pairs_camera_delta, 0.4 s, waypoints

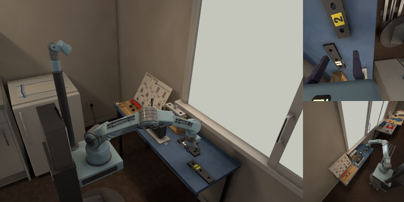R 238 316 1406, -4 86 50, -83 26 -50, 64. Base. Camera 1108, 3 -86 -50

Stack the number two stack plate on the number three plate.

position x=+57 y=+112 z=-24 | base forward=+0 left=+0 turn_left=+0.0
